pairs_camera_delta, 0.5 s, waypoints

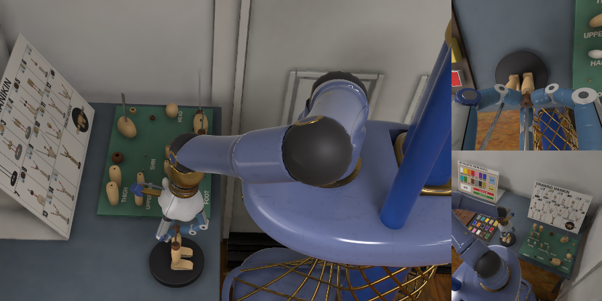R -106 171 1248, -16 67 73, 59 -53 61, 13, tips 0 -15 132, 13 7 132, -12 7 132. Base. Camera 1160, 5 -66 -75

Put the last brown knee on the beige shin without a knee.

position x=-1 y=+7 z=+7 rotation rx=-0.2 ry=-0.1 rz=+0.1 grip=-13 thumb thumb_x=+0 thumb_y=+2 thumb_z=-2 index index_x=-3 index_y=-1 index_z=-2 middle middle_x=+3 middle_y=-1 middle_z=-2
